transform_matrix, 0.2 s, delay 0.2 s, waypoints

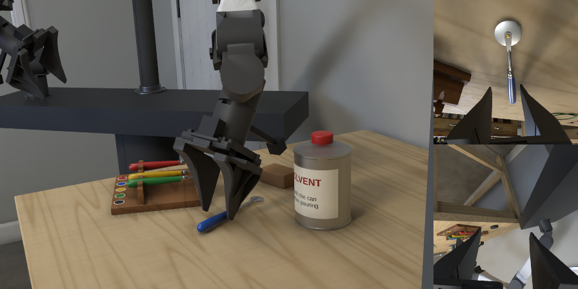R 288 -61 134, -15 76 -63, -95 6 30, 75. L 573 445 16, 49 -21 -84, 28 96 -7, 44. Camera 1258 733 334, -88 -37 -28, -37 93 -6
right matrix: -0.270 -0.951 -0.153 0.288 -0.646 0.061 0.761 -0.061 -0.714 0.304 -0.631 0.134; gripper: 0.075
left matrix: -0.821 0.285 0.494 0.573 0.204 0.956 -0.211 0.445 -0.532 -0.073 -0.843 0.016; gripper: 0.044

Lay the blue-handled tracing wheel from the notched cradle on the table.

left matrix: -0.818 0.289 0.497 0.554 0.207 0.955 -0.215 0.458 -0.537 -0.073 -0.841 0.064; gripper: 0.075
